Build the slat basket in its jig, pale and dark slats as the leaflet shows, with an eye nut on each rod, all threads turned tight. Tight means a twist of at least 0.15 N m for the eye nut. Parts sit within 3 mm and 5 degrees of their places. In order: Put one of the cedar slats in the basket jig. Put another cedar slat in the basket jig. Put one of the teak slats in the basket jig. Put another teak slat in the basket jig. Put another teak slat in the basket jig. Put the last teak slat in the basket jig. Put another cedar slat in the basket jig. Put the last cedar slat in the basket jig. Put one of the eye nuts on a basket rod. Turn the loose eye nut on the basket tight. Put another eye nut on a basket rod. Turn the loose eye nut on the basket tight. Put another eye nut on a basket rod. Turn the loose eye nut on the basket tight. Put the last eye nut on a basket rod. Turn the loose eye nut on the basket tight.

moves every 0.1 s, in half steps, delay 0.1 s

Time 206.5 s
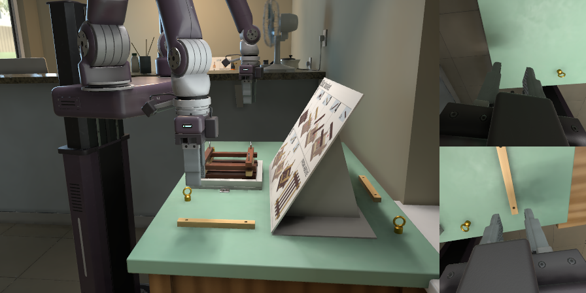C514 R485561421500600500486500401035e464442445 L527544581499600499463499407036e492427578

hold
hold
L498500500
hold
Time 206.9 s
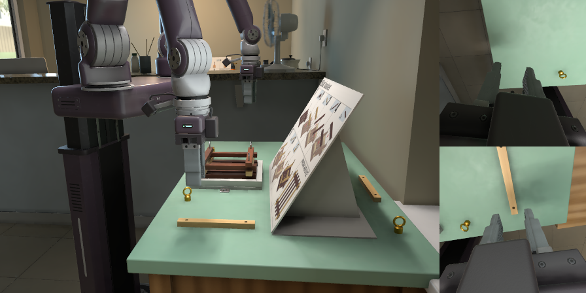C514 R485561421500600500487500401035e464442445 L527544582499600500463499407036e492427578

L498500498
hold
hold
R508522500
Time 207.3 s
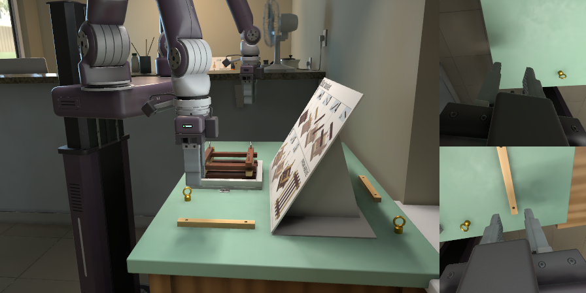C514 R485561421500600500487500401035e464442445 L527545581500600500463500407036e492428577

R520546500
R526558498
R526560498
R522558499
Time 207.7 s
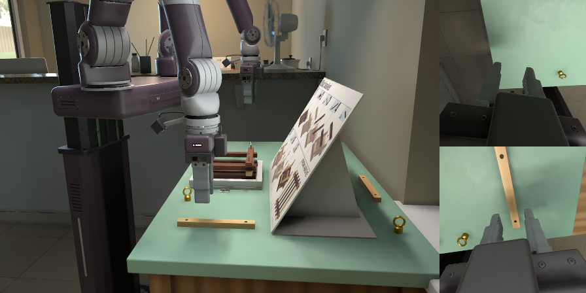C514 R491573420500600500487500401035e471453441 L527545581500600500463499407036e492428578

R516554501
R509544502
R502534502
R498518502
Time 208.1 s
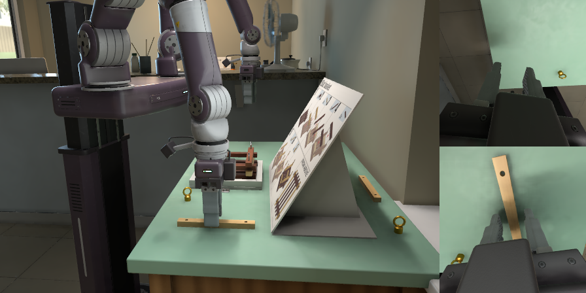C514 R493584420500600500487500401035e475462438 L527545581500600500463499407036e492428578

hold
hold
hold
hold
R500498500500500500464
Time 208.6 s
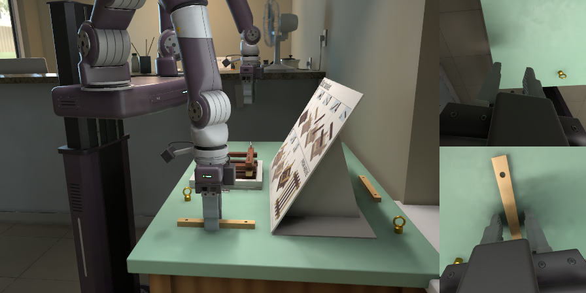C514 R493584420500600500487500401035e475462438 L527545581500600500463499407036e492428578

hold
hold
hold
R498494500
R498468502
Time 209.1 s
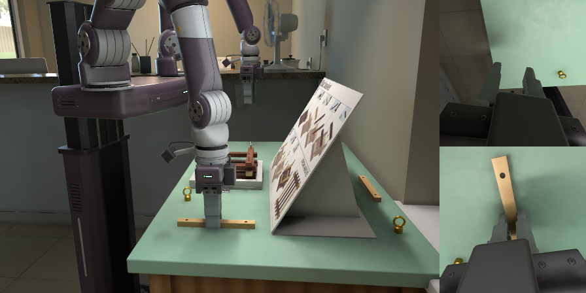C514 R493584420500600500487500401014e475462438 L527545581500600500463499407036e492428578

R499440504
R499418515
R500410529
R501420553
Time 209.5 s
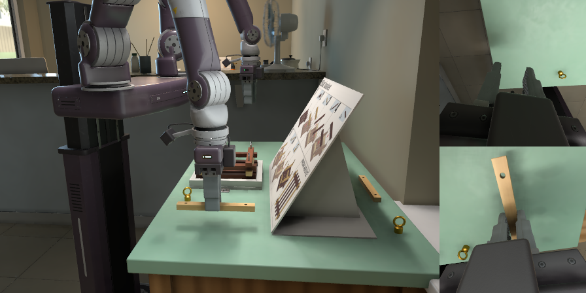C514 R494570422501600500487500401014e470448445 L527545581499600500463500407036e492428577

R504438575500498502500
R507460591
R507482601502498500500
R506494605
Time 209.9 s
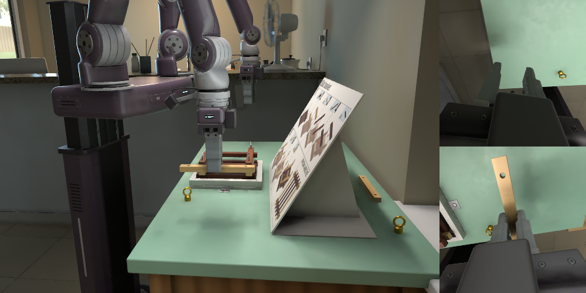C514 R495559439500600498488498401014e470439459 L527545581499600500463500407036e492428577

R506498605
R505498601504498499500
R506500595
R503500581
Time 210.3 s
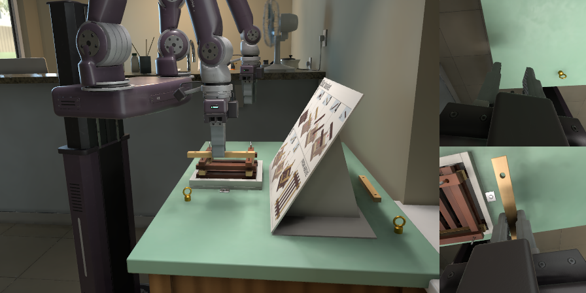C514 R497558461500600499489499401014e472437472 L527545581499600500463500407036e492428577

R502498567
R501498551
R502500536
R500500520
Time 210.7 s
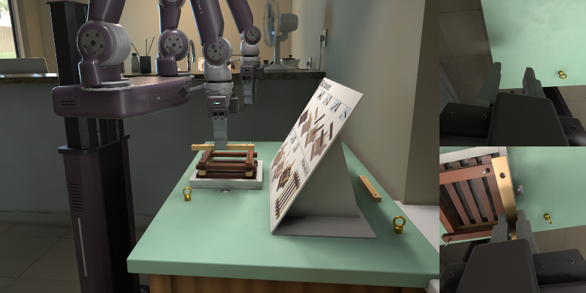C514 R498558474500600499489499401014e473436479 L527545581500600500463499407036e492428577

hold
hold
hold
R498500502
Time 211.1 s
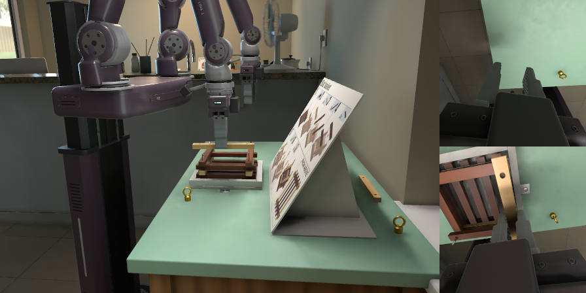C514 R498559475500600500489500401014e473436479 L527545581500600500463499407036e492428578

R501500506500504500500
R502502508
R502502508500502500500
R502502508
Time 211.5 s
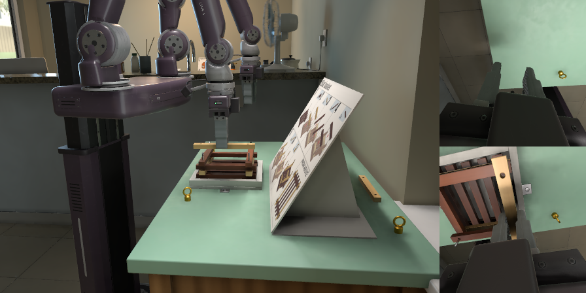C514 R499559477500600500487500401014e474437480 L527545581500600500463499407036e492428578

R502502510
R500504508
R498506502
R498508500
